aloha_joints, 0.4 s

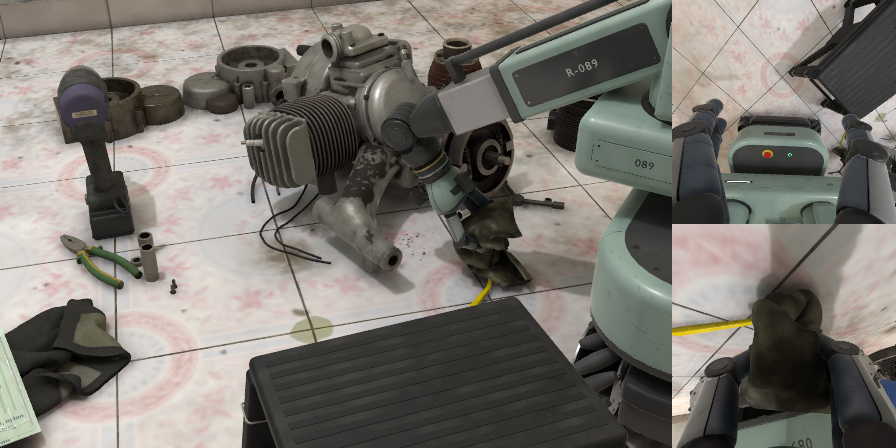R joints 90 59 84 -9 -93 93, 12 -464 67, -15 56 -81, -99 -4 16, 8, tips 0 -12 143, 12 11 146, -12 16 145. L joints -20 115 144 0 -115 110, 529 -7 525, 0 0 -100, 0 -100 0, 126, tips 0 75 145, 12 -74 147, -12 -74 147. Torso joints 20. Camera 1155 -11 895, -70 -46 -54, -53 85 -3
[-0.353, 2.011, 0.144, -0.001, -2.008, 1.923, 1.00, 0.000, 0.075, 0.145, 0.012, -0.074, 0.147, -0.012, -0.074, 0.147, 1.571, 1.023, 0.084, -0.156, -1.623, 1.618, 0.07, 0.000, -0.012, 0.143, 0.012, 0.011, 0.146, -0.012, 0.016, 0.145, 0.020]

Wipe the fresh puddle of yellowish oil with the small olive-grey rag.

[-0.353, 2.011, 0.144, -0.001, -2.008, 1.923, 1.00, 0.000, 0.075, 0.145, 0.012, -0.074, 0.147, -0.012, -0.074, 0.147, 1.575, 0.983, 0.057, -0.112, -1.597, 1.602, 0.00, 0.000, 0.010, 0.131, 0.012, -0.010, 0.136, -0.012, 0.001, 0.138, 0.020]
